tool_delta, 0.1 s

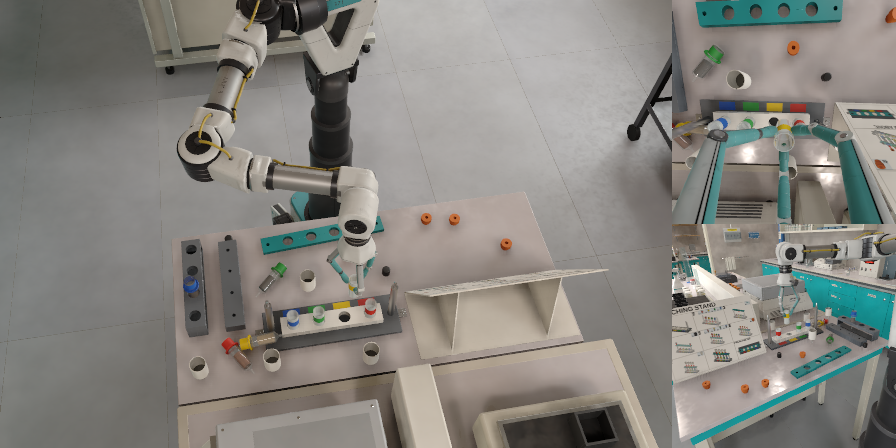R 57 1458 809, 1 100 -1, 95 -1 -32, 23, tips 0 -18 199, 15 9 199, -16 9 199. Base. Camera 1624, 1 83 56, 100 -1 0

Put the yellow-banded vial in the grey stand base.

R471487545500500500485t500511496i484491494m516490494
